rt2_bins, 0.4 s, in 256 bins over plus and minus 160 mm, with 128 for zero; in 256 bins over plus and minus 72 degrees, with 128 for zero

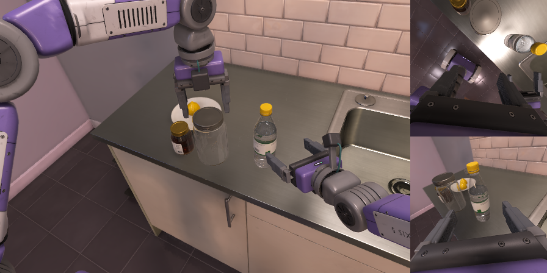R 540 -162 1068, 71 63 -31, 67 -74 0, 94. L 505 25 1200, -1 0 -100, 41 -91 0, 80. Camera 59 -196 1594, 64 34 -69, 36 -93 -12

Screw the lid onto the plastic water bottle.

1 128 128 128 128 128 128 0 128 128 128 128 128 128 37
